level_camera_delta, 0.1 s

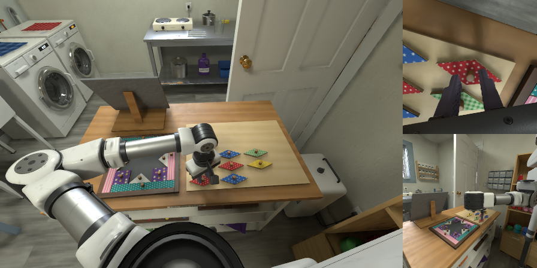R 7 570 303, 0 100 0, -83 0 -56, 26. Base. Camera 1435, 0 74 68, 100 0 0

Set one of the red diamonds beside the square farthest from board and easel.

R500509500500500500500
